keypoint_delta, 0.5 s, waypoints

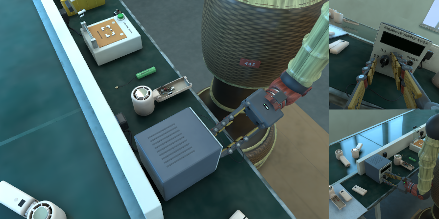R 110 599 306, -80 12 -59, -58 -37 72, 38. Camera 656, -4 82 57, 100 4 0

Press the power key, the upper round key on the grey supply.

R514499508499503501499502501
